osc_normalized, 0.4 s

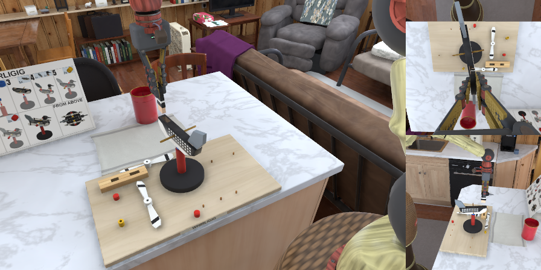R 701 46 322, -1 -1 -100, 6 100 -1, 12. Base. Camera 31 328 692, 67 -43 -60, -55 -84 -2

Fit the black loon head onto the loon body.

[-0.003, -0.035, -0.097, -0.006, 0.006, 0.155, 1.00, 0.000, 0.000, 0.000]
